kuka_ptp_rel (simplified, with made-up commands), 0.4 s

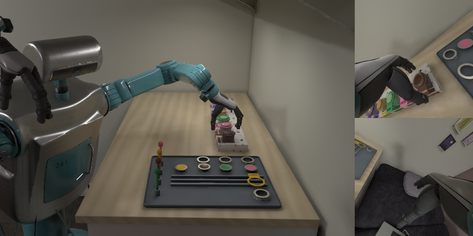R joints 169 59 -78 100 105 -115 45, 444 -314 360, 0 0 -100, 100 0 0, 96, tips 15 -12 123, 21 106 124, 4 106 125. L joints 144 69 -106 113 67 -92 77, 591 407 94, -2 4 -100, -79 -61 -1, 80, tips 15 1 124, 24 -94 125, 7 -94 126. Torso joints 55. Base. Camera 984 -692 566, -45 82 -36, 88 48 0

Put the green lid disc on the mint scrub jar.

L: PTP_REL {A1 -0.79, A2 -9.14, A3 -0.60, A4 -1.46, A5 1.87, A6 2.89, A7 4.13}
L: GRIP(56.1)
L: SET_thumb({thumb_x 0.1, thumb_y -9.5, thumb_z 0.1})
L: SET_index({index_x 0.0, index_y 9.5, index_z 0.0})
L: SET_middle({middle_x 0.0, middle_y 10.1, middle_z 0.0})
